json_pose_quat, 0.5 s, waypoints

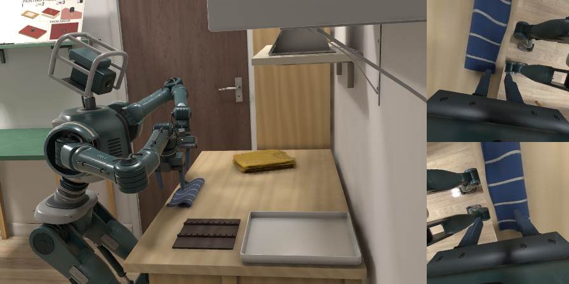R 325 -61 58, 0 19 -98, 100 0 0, 68. L 315 136 67, -1 -27 -96, -100 0 1, 30. Base. Camera 775 -1589 591, -18 95 -24, 98 17 -6
{"right": {"position": [0.325, -0.061, 0.058], "rotation": [0.066, -0.705, -0.702, -0.068], "gripper": 0.068}, "left": {"position": [0.315, 0.136, 0.067], "rotation": [0.097, 0.701, -0.701, 0.092], "gripper": 0.030}, "base": [0.000, 0.000, 0.000]}

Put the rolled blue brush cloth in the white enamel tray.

{"right": {"position": [0.369, 0.002, 0.062], "rotation": [0.017, -0.709, -0.705, -0.017]}, "left": {"position": [0.325, 0.224, 0.110], "rotation": [0.097, 0.701, -0.701, 0.091]}}
